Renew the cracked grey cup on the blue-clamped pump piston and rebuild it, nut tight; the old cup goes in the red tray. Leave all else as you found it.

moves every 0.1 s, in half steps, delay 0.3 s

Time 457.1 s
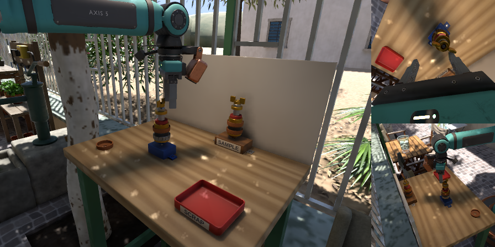C521 R485547414500600500476500597074

R562498452500504500500
R586498498500504500500
R575498540500504502500
R525498568498504500500
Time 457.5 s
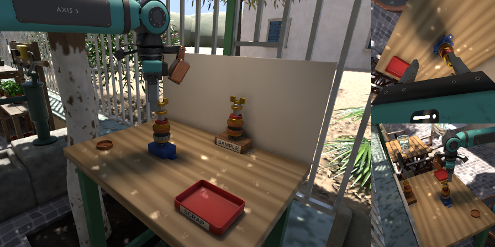C521 R476546405500600500479500598075

R468496569498506498500
R423494532500506498500
R408496490
R431496462502504500500
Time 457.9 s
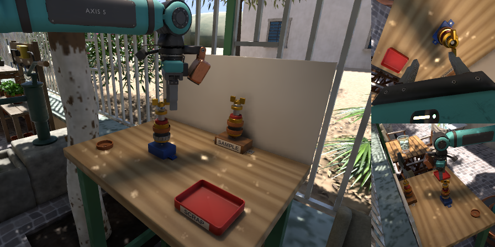C521 R489546409499600500481500598074

R467498464502504500500
R506506501
R523512538
R528516557
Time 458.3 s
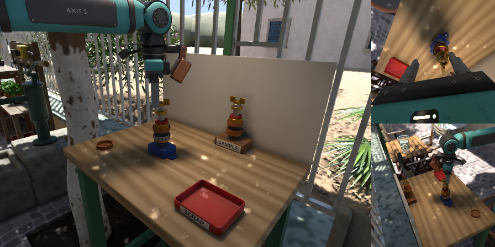C521 R475546411500600500485500599075

R523514550
R514508530
hold
hold
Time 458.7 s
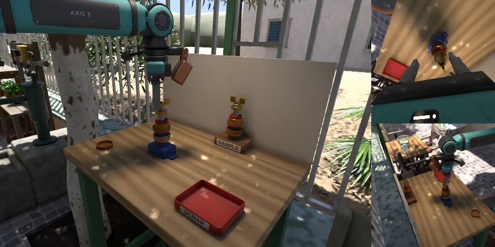C521 R478548415500600500486500599075

hold
hold
R500498498500500500460
R498498498500500500460
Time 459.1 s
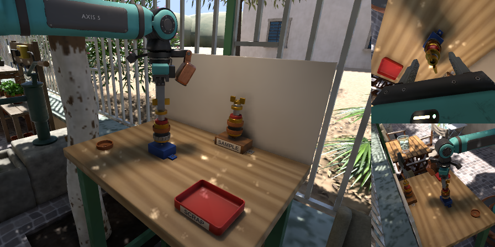C521 R479549419500600500486500599075

R498498498500500500460
R498498500500500500467
hold
hold
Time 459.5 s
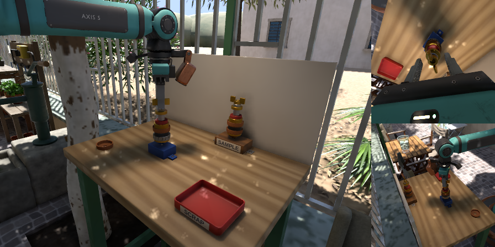C521 R480549419500600500486500599046

R498496498
R498482498
R503470492
R514468472500504500500
R530482450500508500500
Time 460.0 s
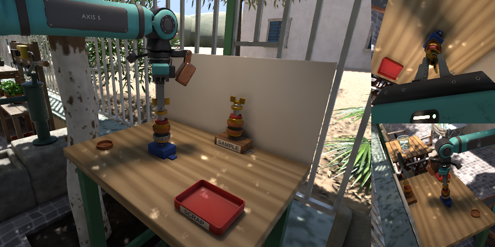C521 R479549419500600500486500599023

R544510427500514500500
R552538418500518498500
R550564418498522498500
R545578427498524498500
